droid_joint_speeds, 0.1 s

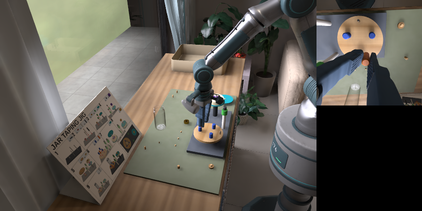R joints 5 22 114 1 43 35, 510 -37 141, 1 1 -100, 65 76 1, 15. Torso joints 228. Base. Camera 677 841 856, 1 -82 -57, -100 4 -8

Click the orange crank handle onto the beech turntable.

[-0.01, -0.34, 0.51, 0.05, -0.20, 0.69, 0.91, 0.000, 0.000, 0.000, 0.00]
